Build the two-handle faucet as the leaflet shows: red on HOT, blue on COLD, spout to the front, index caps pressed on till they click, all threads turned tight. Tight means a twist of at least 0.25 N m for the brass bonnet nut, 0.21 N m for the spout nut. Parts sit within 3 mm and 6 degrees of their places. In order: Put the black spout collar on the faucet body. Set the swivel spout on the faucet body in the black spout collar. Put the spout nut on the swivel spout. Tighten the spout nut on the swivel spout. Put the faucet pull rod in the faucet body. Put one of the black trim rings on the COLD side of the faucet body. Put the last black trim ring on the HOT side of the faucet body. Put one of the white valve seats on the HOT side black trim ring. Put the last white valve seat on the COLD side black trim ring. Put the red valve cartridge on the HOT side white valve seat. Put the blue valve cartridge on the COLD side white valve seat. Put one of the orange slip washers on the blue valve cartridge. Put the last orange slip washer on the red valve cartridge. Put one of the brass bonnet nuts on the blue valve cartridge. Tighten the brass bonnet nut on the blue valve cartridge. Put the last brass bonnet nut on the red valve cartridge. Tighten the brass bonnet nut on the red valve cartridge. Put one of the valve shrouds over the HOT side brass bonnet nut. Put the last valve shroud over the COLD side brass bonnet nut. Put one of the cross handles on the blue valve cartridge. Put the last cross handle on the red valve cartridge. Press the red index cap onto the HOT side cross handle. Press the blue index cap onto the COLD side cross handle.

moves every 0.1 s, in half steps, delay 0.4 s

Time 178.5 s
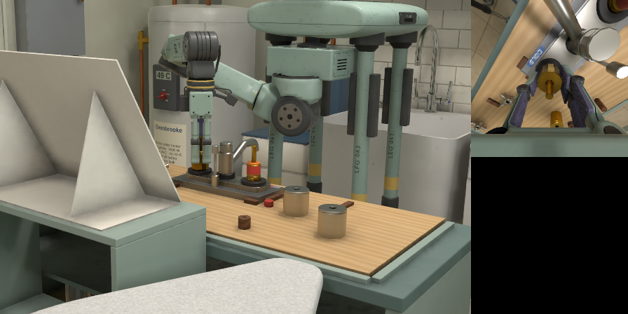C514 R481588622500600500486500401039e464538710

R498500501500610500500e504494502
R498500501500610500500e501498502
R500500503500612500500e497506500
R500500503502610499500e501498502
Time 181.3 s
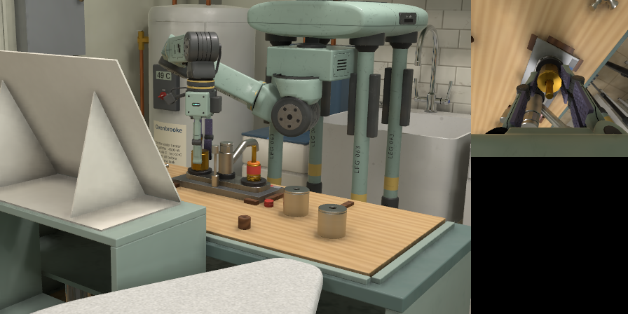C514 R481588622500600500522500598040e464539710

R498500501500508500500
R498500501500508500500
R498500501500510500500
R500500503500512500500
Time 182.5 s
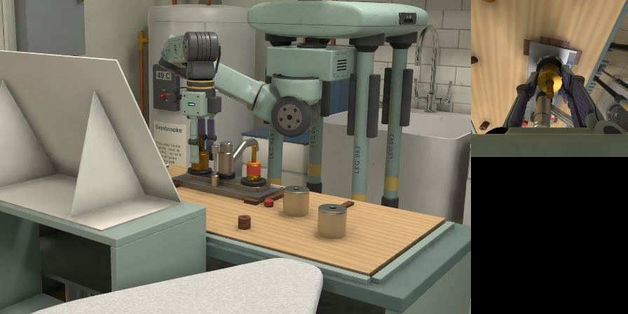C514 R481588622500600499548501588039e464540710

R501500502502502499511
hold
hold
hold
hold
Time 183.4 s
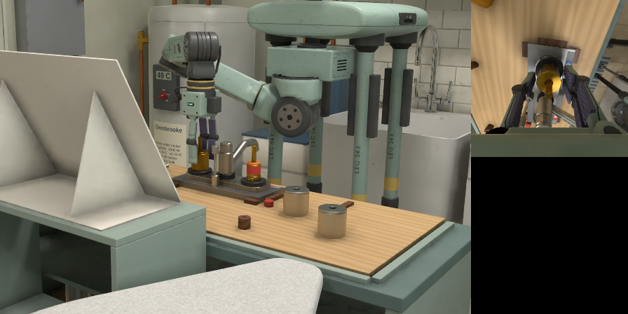C514 R481588622500600500550500586050e464539710

R497426500500494500507
R487438497500474500500
R475454494500450500500
R460472491500434500500
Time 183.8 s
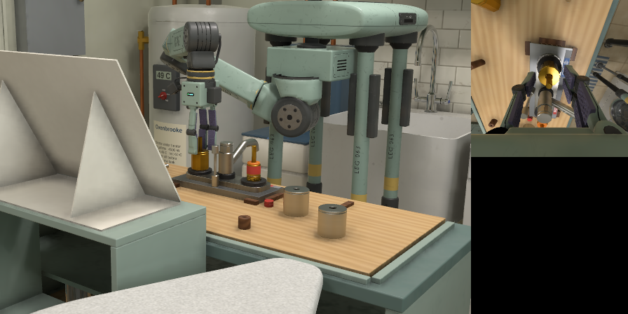C514 R481581622500600500551500586050e465537710

R451486491500424500500e484524477
R448500490501422502500e489518486
R447506489501422502500e494508489
R447512489500424500500e495508494
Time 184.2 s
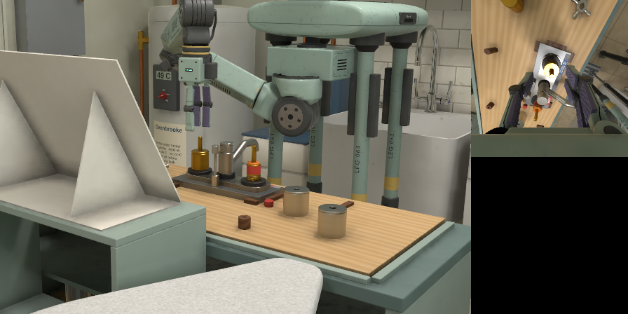C514 R478569621500600499527501596057e465535707

R448516490500422500500e499500498
R451522491498422501500e496508498
R454526491498422501500e499504498
R454530491498422501500e493514495
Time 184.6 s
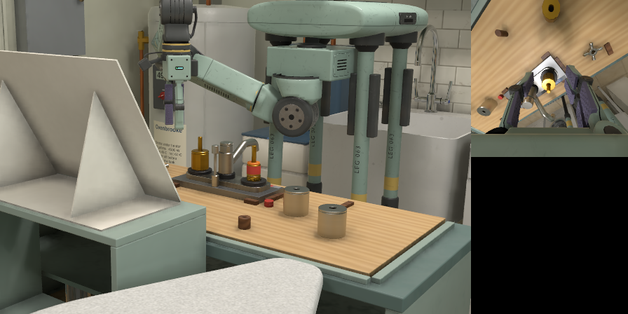C514 R466568619500600500470500596057e462540703

R454530491500420503500e493514495
R457530491498420501500e495510494
R457530491500422500500
R455530492498424501500e494512492
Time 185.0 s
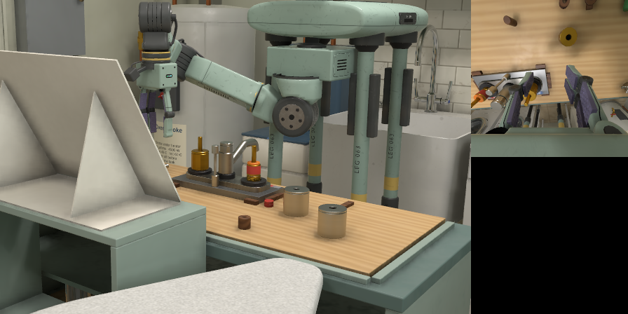C514 R455574617501600500418501558057e461542702

R457532491498426501500e496508495
R461530493500438503500
R469528494501454502500
R479520496500476500500
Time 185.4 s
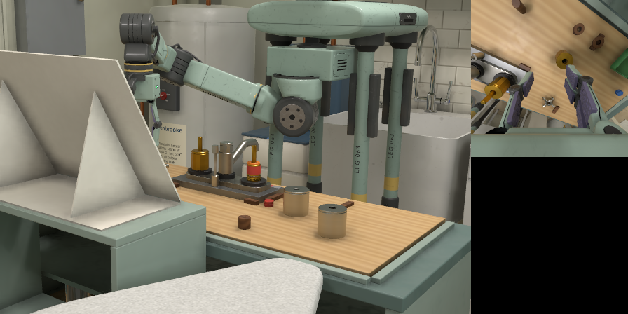C514 R445581615501600500400501502057e459545700

R494506499498492501500
hold
hold
hold
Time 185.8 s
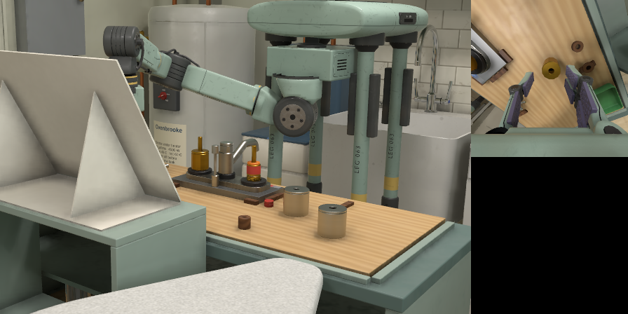C514 R438587613501600500405501468057e458549698

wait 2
R499514498
R500530497500502500500
R500538497
R500538500
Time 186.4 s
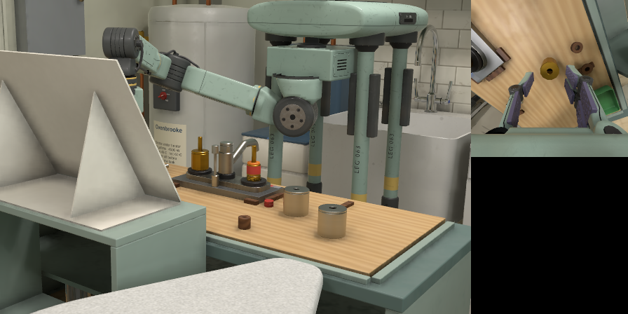C514 R438587613500600500405500468057e458549699

R498534501
R500526500
R500516500
R500504500
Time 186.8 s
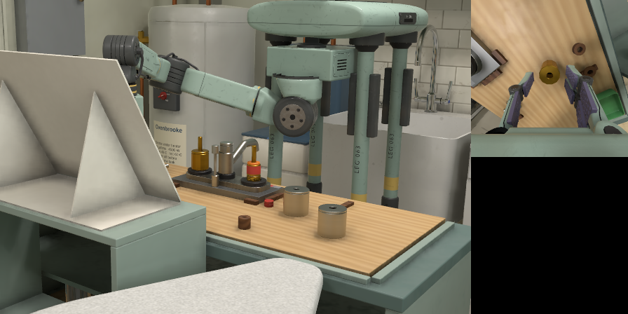C514 R438592613500600500405500468057e457551699

hold
R500498500500500500473
R500500500
hold
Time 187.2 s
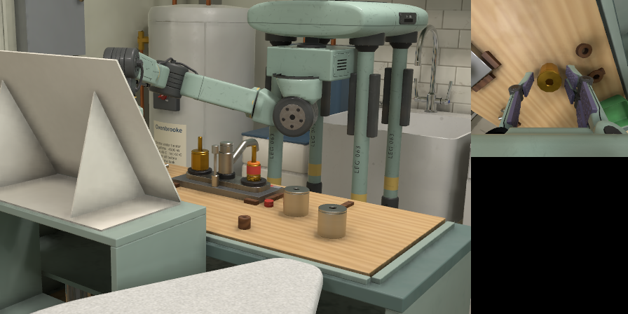C514 R438598613500600500405500468057e457554700

hold
hold
hold
hold
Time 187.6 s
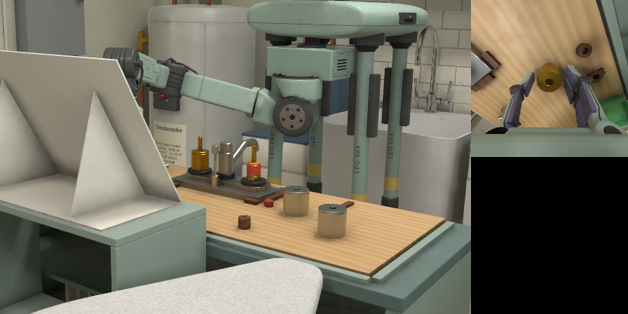C514 R438597613500600500405500468052e457554700

hold
hold
hold
R504474499500492500500
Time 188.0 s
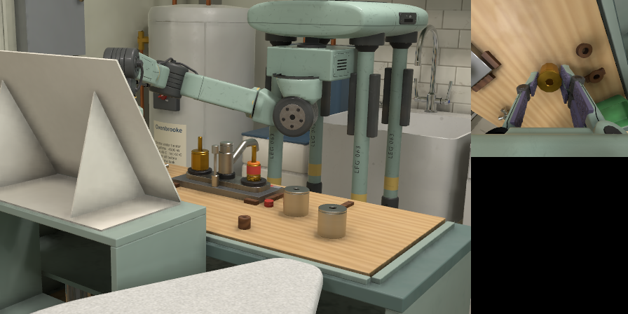C514 R438597613500600500405500468039e457554700

R513448497500480500500
R535434492500458500500e514448492
R555430489500438500500e515444490
R570432488500428500500
R578434486502424499500
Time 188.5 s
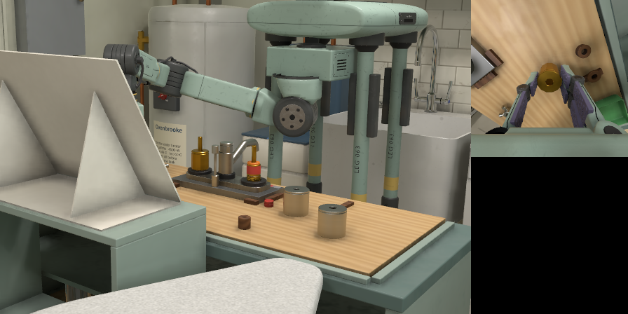C514 R439592613500600500407500462039e457551699

R581434483502422499500
R583436482502422499500
R584442483500424500500
R587452484500424500500e510472468
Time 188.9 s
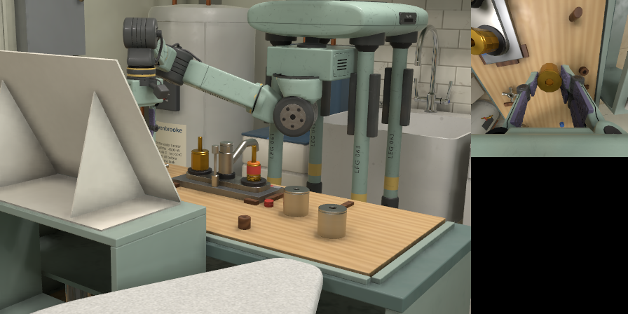C514 R451579611500600500432500427039e459544698

R594470483502424499500e512470470
R602486480502424499500e506484459
R602496480502426499500e498502450
R600498481500424497500e498510440
